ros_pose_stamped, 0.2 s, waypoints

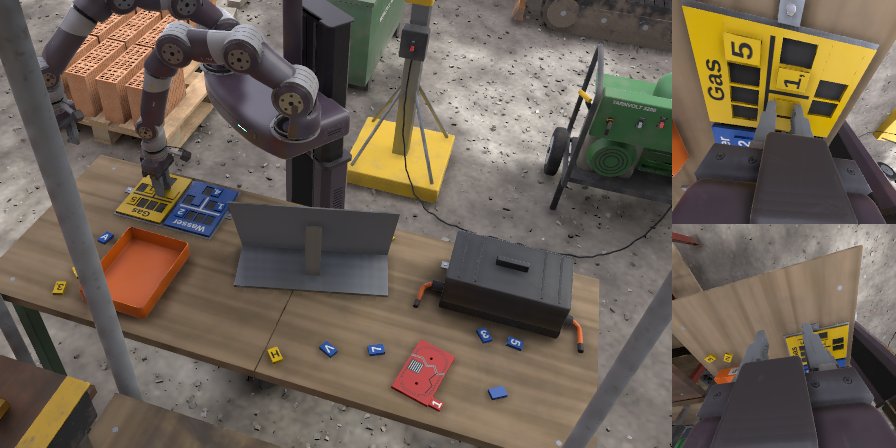R 542 -212 192, -1 0 -100, -85 -53 1, 50. L 344 -89 33, -1 1 -100, -81 -58 0, 24. Base. Camera 831 1312 1270, -46 -56 -69, -80 60 5
right_pose: {position: {x: 0.5418, y: -0.2125, z: 0.1924}, orientation: {x: 0.875, y: -0.485, z: -0.004, w: 0.002}}
right_gripper: {position: 0.0497}
left_pose: {position: {x: 0.3437, y: -0.0890, z: 0.0328}, orientation: {x: -0.889, y: 0.458, z: 0.006, w: 0.002}}
left_gripper: {position: 0.0238}
base: {forward: 0.0000, left: 0.0000, turn_left: 0.000}

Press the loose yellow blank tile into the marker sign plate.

right_pose: {position: {x: 0.5407, y: -0.2118, z: 0.1936}, orientation: {x: 0.875, y: -0.485, z: -0.002, w: 0.003}}
left_pose: {position: {x: 0.3495, y: -0.0659, z: 0.0508}, orientation: {x: -0.895, y: 0.447, z: 0.002, w: 0.002}}
left_gripper: {position: 0.0498}
